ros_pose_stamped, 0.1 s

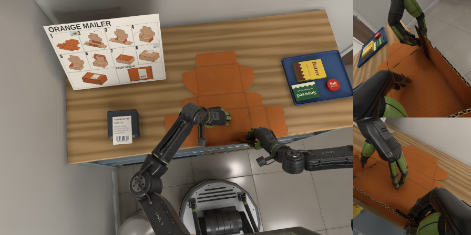R 413 -69 44, 1 26 -97, 100 4 2, 3, tips 15 39 123, 20 57 124, 4 56 123, -12 54 122, -28 56 109. L 504 61 22, 1 0 -100, -1 100 0, 96, tips 15 16 122, 21 -108 123, 4 -109 124, -12 -110 120, -28 -106 101. Base. Camera 309 257 1026, 24 -4 -97, -13 -99 1
right_pose: {position: {x: 0.4126, y: -0.0693, z: 0.0443}, orientation: {x: -0.685, y: -0.717, z: -0.097, w: 0.088}}
right_gripper: {position: 0.0028}
right_thumb: {thumb_x: 0.0145, thumb_y: 0.0386, thumb_z: 0.1232}
right_index: {index_x: 0.0195, index_y: 0.0570, index_z: 0.1238}
right_middle: {middle_x: 0.0036, middle_y: 0.0556, middle_z: 0.1232}
right_ring: {ring_x: -0.0122, ring_y: 0.0544, ring_z: 0.1219}
right_little: {little_x: -0.0277, little_y: 0.0562, little_z: 0.1091}
left_pose: {position: {x: 0.5037, y: 0.0605, z: 0.0217}, orientation: {x: -0.006, y: 1.000, z: -0.001, w: 0.005}}
left_gripper: {position: 0.0960}
left_thumb: {thumb_x: 0.0151, thumb_y: 0.0157, thumb_z: 0.1218}
left_index: {index_x: 0.0212, index_y: -0.1083, index_z: 0.1232}
left_middle: {middle_x: 0.0036, middle_y: -0.1092, middle_z: 0.1238}
left_ring: {ring_x: -0.0123, ring_y: -0.1096, ring_z: 0.1198}
left_little: {little_x: -0.0278, little_y: -0.1059, little_z: 0.1012}
base: {forward: 0.0000, left: 0.0000, turn_left: 0.000}

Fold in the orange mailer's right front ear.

right_pose: {position: {x: 0.3859, y: -0.0732, z: 0.0423}, orientation: {x: -0.689, y: -0.714, z: -0.094, w: 0.085}}
right_gripper: {position: 0.0000}
right_thumb: {thumb_x: 0.0185, thumb_y: 0.0586, thumb_z: 0.1152}
right_index: {index_x: 0.0205, index_y: 0.0440, index_z: 0.1198}
right_middle: {middle_x: 0.0039, middle_y: 0.0513, middle_z: 0.1213}
right_ring: {ring_x: -0.0122, ring_y: 0.0542, ring_z: 0.1219}
right_little: {little_x: -0.0276, little_y: 0.0560, little_z: 0.1091}
left_pose: {position: {x: 0.4790, y: 0.0575, z: 0.0216}, orientation: {x: -0.005, y: 1.000, z: -0.002, w: 0.003}}
left_thumb: {thumb_x: 0.0152, thumb_y: 0.0156, thumb_z: 0.1219}
left_index: {index_x: 0.0215, index_y: -0.1091, index_z: 0.1230}
left_middle: {middle_x: 0.0036, middle_y: -0.1095, middle_z: 0.1238}
left_ring: {ring_x: -0.0122, ring_y: -0.1094, ring_z: 0.1200}
left_little: {little_x: -0.0284, little_y: -0.1082, little_z: 0.0994}
base: {forward: -0.0001, left: -0.0001, turn_left: 0.000}
